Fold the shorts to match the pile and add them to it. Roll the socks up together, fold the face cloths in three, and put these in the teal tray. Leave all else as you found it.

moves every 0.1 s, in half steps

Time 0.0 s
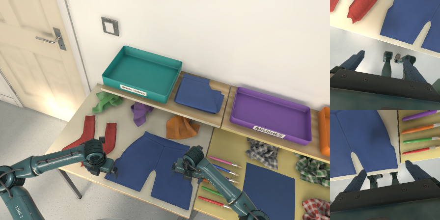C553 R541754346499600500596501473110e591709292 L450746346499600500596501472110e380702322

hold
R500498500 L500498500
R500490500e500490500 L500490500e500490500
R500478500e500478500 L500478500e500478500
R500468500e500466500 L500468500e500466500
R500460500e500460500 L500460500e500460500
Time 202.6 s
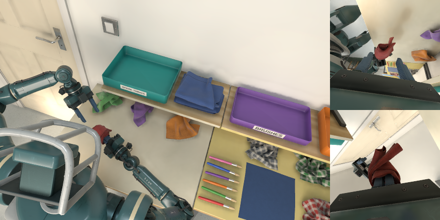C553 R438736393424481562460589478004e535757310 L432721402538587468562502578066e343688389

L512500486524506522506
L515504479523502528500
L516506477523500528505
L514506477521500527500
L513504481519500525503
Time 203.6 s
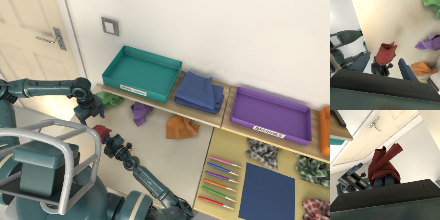C553 R438736393424481562460589479004e535757310 L437722395507600494564500577080e358675394

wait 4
L502500498
hold
hold
hold
R493494495498498498500e536456542 L498502502498500498500
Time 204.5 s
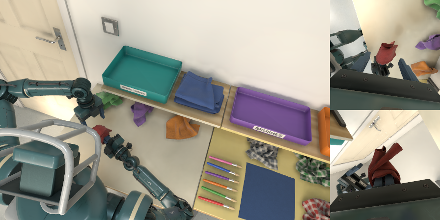C553 R438736393424481562460589478004e535757310 L437722394507600494564500577080e358675394

R496498499495498493500e564412576 L497506505495500495500
R505510505489502486500 L495510507492498491500
R505510503487500484500 L495512507492500489503
R500510500485500482500 L495512507489500486500
R500510500484500480500 L494514509487500484500
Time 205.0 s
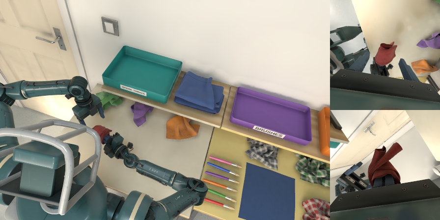C553 R438737393422495563470591470004e548733328 L436725396515598487563500577083e354680393

R500510500484500478500 L494516509487500484500
R500508502484500478500 L493516507489500486500
R500508500482500479500 L495516507489500486500
R500510500482500479500 L495518507487500484500
R498510500482500479500 L495518505487500484500
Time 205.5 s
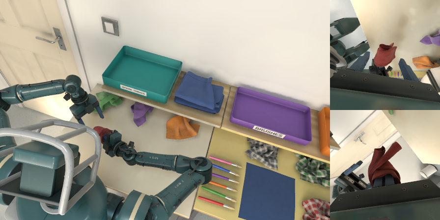C553 R438740393424519562487589456004e549708340 L434729398528593476563501577083e347687391

R498508500484500478500 L495518505489500484500
R500508500484500478500 L497516505489500486500
R500508500484500478500 L497516505487500486500
R500508500484500480500 L496516503489500486500
R500508500485500482500 L494516503492498487500
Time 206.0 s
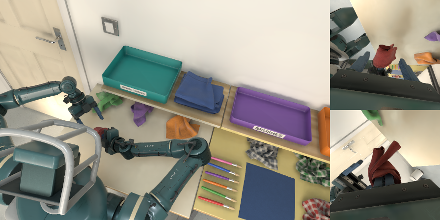C553 R438742393430542558503582443004e542686347 L433734399540585466564500577083e342693389

R500506500487500486500 L496512503492500489500
R500504500492500489500 L498508502493500493500
hold
R500500500 L500502500500500498500
R500500500500500498500
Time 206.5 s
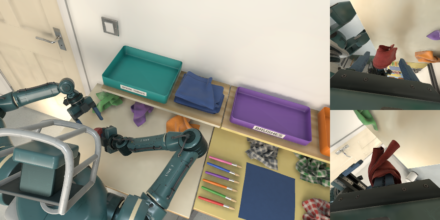C553 R438743393433551555509578438004e537676348 L433736399545581463563500577083e340695388

L500500500500500500500
R500500500
L500500500
L504506497500500500503
L513524494
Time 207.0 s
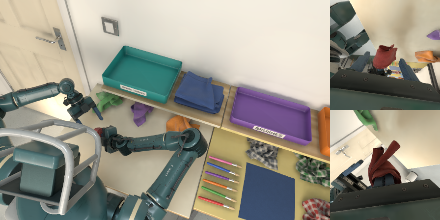C553 R438743393434551555510578438004e536675349 L433736399545581463563500577086e340695388

L524542488
L528548485e514510510
L525550483
L525548483
L522544484
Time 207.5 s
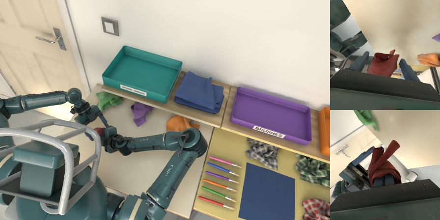C553 R438743393434551555510578438004e536675349 L439748395545581462563500577086e344699390

L510524490
hold
L500500502
hold
hold
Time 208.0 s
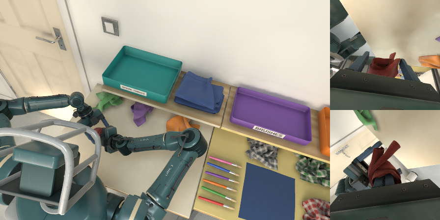C553 R438743393434551555510578438004e536675349 L441752394545581462563500577086e345700391

L498500498500500500491
L498500498500500500481
hold
L500500498500500500482
hold
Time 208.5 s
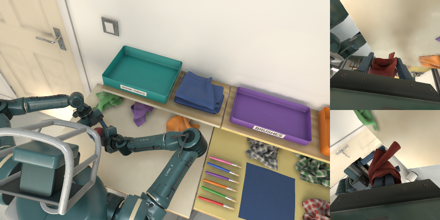C553 R438743393434551555510578438004e536675349 L441752393545581462563500577058e345700390

L498500498500500500490
L498500498
L498500498500500500490
L498498498
R497500496498498500500 L500498498500500500490
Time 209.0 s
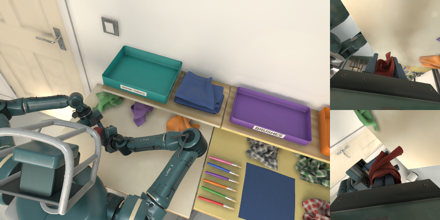C553 R438743393434551555509578438004e536675349 L440752393545581462564500577039e344700390

hold
L500500500500498500490
L500500500500498500490
L500500500502498500490
L500500500502500500490
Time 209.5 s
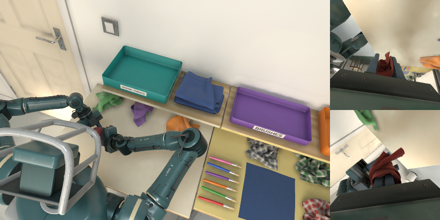C553 R438743393434552554511578439004e536675349 L439752392545581462564501577033e344700390

L500500500502498500490
L500500500
L498498500502498498500
L500498500
L500500500
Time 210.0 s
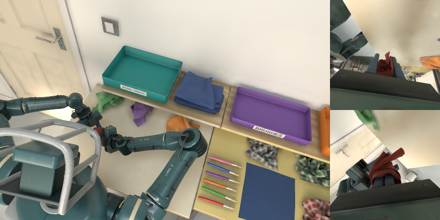C553 R438743393433552554511578439004e536675349 L439752392545581462564501577033e343700390

hold
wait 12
L500500500502500500509
hold
L500500500500498498509
hold
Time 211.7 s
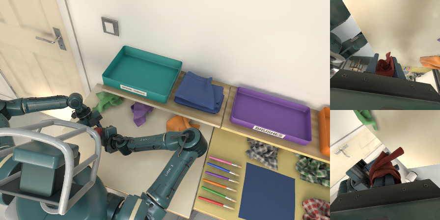C553 R438743393434552554510578438004e536675349 L439752392545581462563501577036e343700389

L498500500500500500500
hold
hold
hold
R502500500500500500510
R502500500500500500506
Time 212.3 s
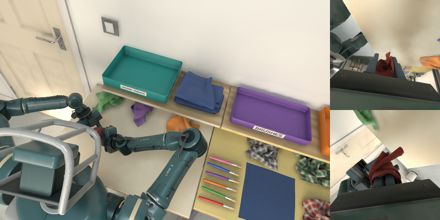C553 R438743393433551554510578438008e536675349 L439752392545581462563501577036e343700389

hold
L500498500500500500509
R500500500500502500506
hold
R502500500
R504498497
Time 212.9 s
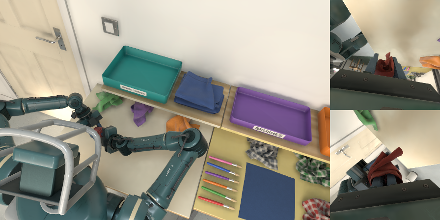C553 R438743393434551555509578438011e537675348 L439752392545581462563501577038e343700390

R506496497
R507496495
R507496495
R505496495 L500500500502500500509
R503496495
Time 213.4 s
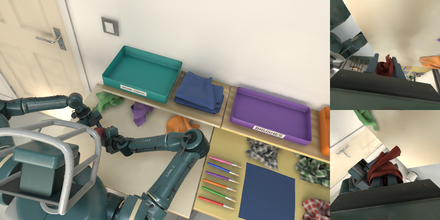C553 R439742392434551555509578438013e538674347 L439751392545581462563501577035e343700389

R504496497 L500500498500500500497
L500500500500500500496
hold
L500500500500500500497
hold
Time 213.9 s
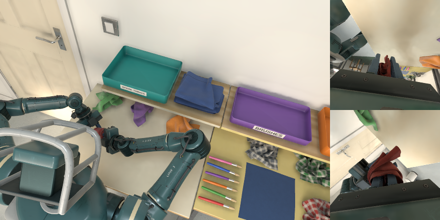C553 R440742391434551554509578438013e538674346 L439751392545581463563500577028e343700389

L500500500500500500497
hold
L500502500500500500497
hold
L500500498500500500497
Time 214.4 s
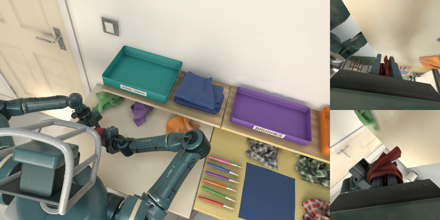C553 R440742391434551554509578438013e538674347 L439752392545581463563500577022e343700389

hold
L500500500500500500497
hold
L500500500500500500497
hold
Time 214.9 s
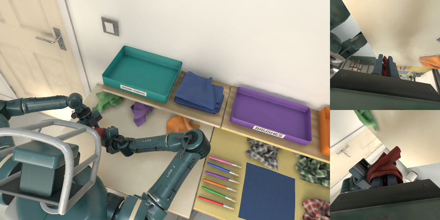C553 R440742391434551554509578438013e538674346 L439752392545581463563500577014e343700389

L500500500500500500497
R500500500500500500497 L500500500500500500513
hold
R500500500500500500497
hold
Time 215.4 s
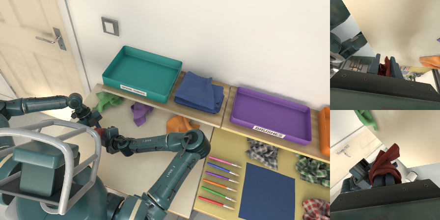C553 R440741391434551555509578438005e538674346 L439752392545581463563500577027e343700389

R500500500500500500505 L500500500500500500519
L500498500
L502498498500500500514
L505496495
L507494495
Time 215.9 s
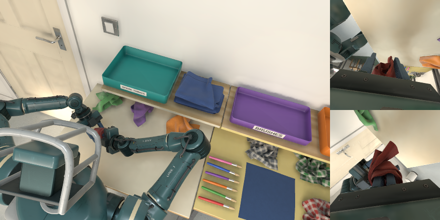C553 R440741391434551555509578438009e538674346 L440751391545581463563501578050e343700390

L509494494
R500500500500500500497 L509494492
L507496495
hold
R500500500500500500505 L500500500
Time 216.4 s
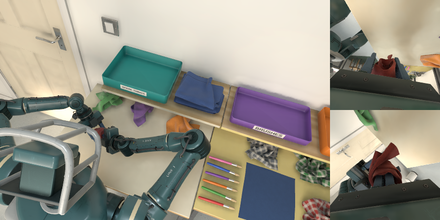C553 R440741391434551555509578438004e538674346 L441750390545581463563500577050e344700390

L500500500500500500496
hold
L500500500500500500496
hold
L498500498500500500496
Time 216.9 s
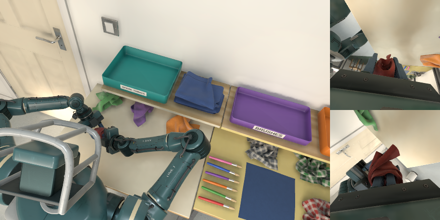C553 R440742391434551554509578438009e538674346 L441750390545581463563500578042e344700390

hold
L500500500500500500496
R502500502500500500500 L500500500
L500500500500500500496
hold
